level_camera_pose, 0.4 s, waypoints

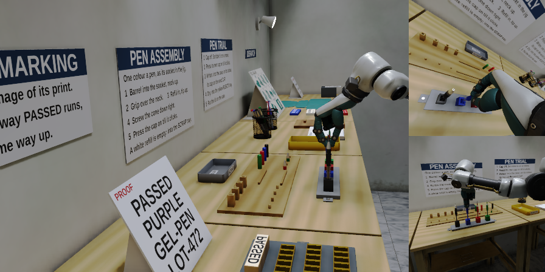R 329 265 1143, 0 100 0, -81 0 59, 0, tips 15 39 124, 23 50 124, 7 58 126, -10 42 56, -22 42 51. Base. Camera 394, -1 20 98, 100 5 0
R582566536500600500419500559000t500500500i500500500m500500500r500500500l500500500 B500500500

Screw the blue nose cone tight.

R582566536500600500419500559010t500494500i500506500m500506500r500499500l501499500
